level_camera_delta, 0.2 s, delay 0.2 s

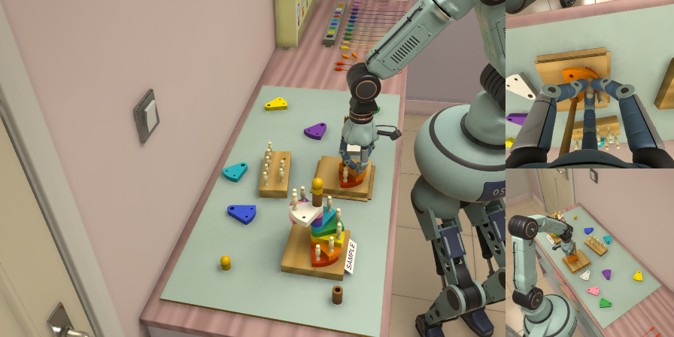R 224 884 1113, 1 100 -1, -78 0 -62, 8, tips 0 -12 146, 10 5 146, -10 6 146. Base. Camera 978, -4 62 79, 100 7 0

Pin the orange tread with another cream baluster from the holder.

R500503500500500500510t500496500i505503500m495503500 B500500500
